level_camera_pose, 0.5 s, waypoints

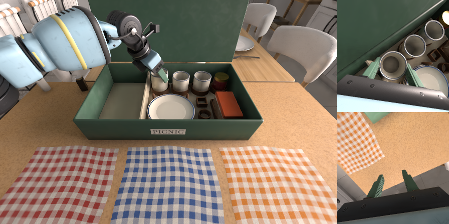R 440 206 226, 0 100 1, 27 -1 96, 50. L -36 307 468, 38 88 30, 64 -1 -77, 65. Base. Head 0 48. Camera 391, 0 74 67, 100 0 0
R610551306500600501527499596050 L491577367538588530564499423065 B500500500 E500500

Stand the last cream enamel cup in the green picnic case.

L491579367538588530564499423055
